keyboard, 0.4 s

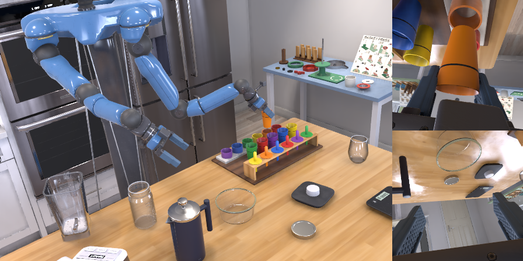R -142 762 1353, 73 67 -13, 28 -12 95, 94. L 266 897 1929, 57 79 22, -37 0 93, 51. Base. Camera 1049, -5 44 89, 99 11 0

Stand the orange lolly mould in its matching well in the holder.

L> a1 f8 s1 x10
